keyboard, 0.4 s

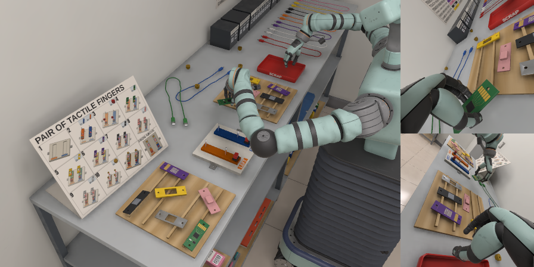R 423 896 1446, 0 100 0, -87 0 -49, 16, tips 13 19 105, 13 59 105, 6 37 62. L 136 916 1201, -1 100 2, 25 2 -97, 29, tips 13 -19 104, 18 -61 105, 3 -61 105. Base. Camera 1847, 1 68 74, 100 -1 0

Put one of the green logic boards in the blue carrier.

R> x1 L> a6 s56 e16 x15
